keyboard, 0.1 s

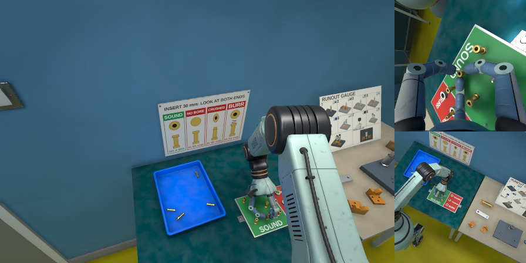R 267 698 359, 19 70 -69, -20 71 67, 20, tips 0 -17 132, 15 9 132, -16 9 132. Base. Camera 732, 0 63 78, 100 0 0

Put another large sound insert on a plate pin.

> r6
